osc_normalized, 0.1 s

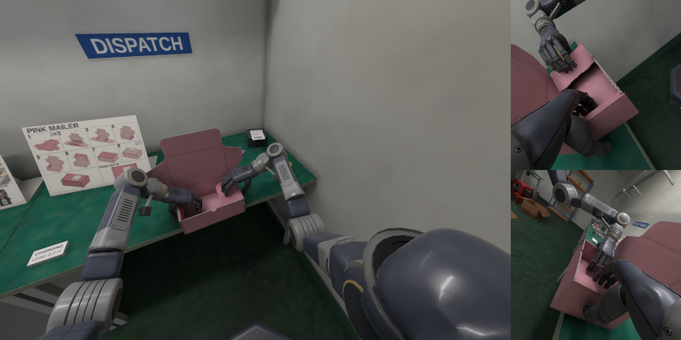R 569 -146 862, 3 39 -92, 8 91 40, 51, tips 16 14 124, 21 79 125, 4 81 125, -12 79 122, -28 79 109. L 584 48 817, 1 2 -100, 1 100 2, 70, tips 15 -4 124, 21 -90 125, 4 -88 125, -12 -85 122, -27 -87 109. Base. Camera 107 -35 1388, 69 -31 -65, -41 -91 0

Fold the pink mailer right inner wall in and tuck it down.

[0.026, 0.001, -0.016, -0.068, 0.000, 0.045, 0.29, -0.004, 0.008, -0.005, 0.000, 0.000, 0.000, 0.000, 0.000, 0.000, 0.000, 0.000, 0.000, 0.000, -0.006, 0.000, 0.000, 0.000, 0.000, 0.000, 0.000, 0.000, -0.46, 0.000, 0.000, 0.000, 0.000, 0.000, 0.000, 0.000, 0.000, 0.000, 0.000, 0.000, 0.000, 0.000, 0.000, 0.000, 0.000, 0.000, 0.000]
